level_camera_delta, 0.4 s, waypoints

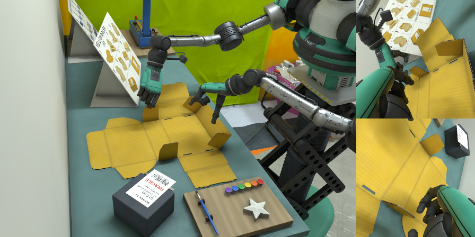R -90 609 1001, -39 91 17, 16 25 -96, 17, tips 17 25 107, 17 70 108, 6 44 74, -10 40 67, -21 39 60. L 108 573 898, -39 91 -12, 69 20 -70, 64, tips 15 7 124, 15 -101 125, 6 -44 74, -10 -40 66, -21 -39 60. Base. Camera 689, 2 56 83, 100 -4 0

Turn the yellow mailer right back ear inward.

R500500500500500500499t500499500i500500500m500500501r499500500l501499500 L467507493480537492501t501500500i500500500m500500500r500500499l500499500
